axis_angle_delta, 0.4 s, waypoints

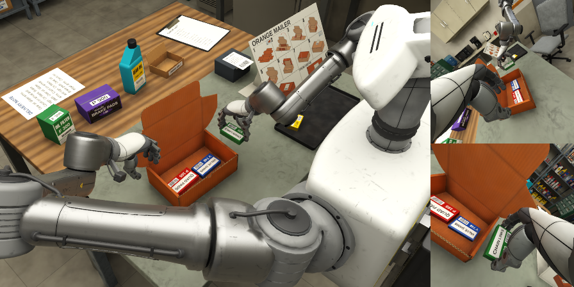R 554 -243 131, 0 0 -100, 100 -2 0, 80, tips 11 3 134, 26 99 136, 7 99 135, -11 46 60. L 563 121 267, 2 -17 -99, -10 98 -17, 44, tips 14 -21 134, 25 -81 135, 6 -81 135, -11 -81 131. Base. Camera -33 510 1087, 46 -51 -73, -75 -66 -1

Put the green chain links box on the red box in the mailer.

right position: 3.5 14.3 0.0; rotation: 0.33 -0.89 0.31 0.2; gripper: 6.5; thumb: -0.1 1.7 0.0; index: 0.0 -0.7 0.0; middle: 0.0 -0.9 -0.1; ring: 0.0 0.0 0.0
left position: 0.0 0.1 0.0; rotation: -1.00 -0.04 -0.08 0.1; gripper: 4.5; thumb: 0.0 0.0 0.0; ring: 0.0 0.0 0.1
base: 0.0 0.0 0.0
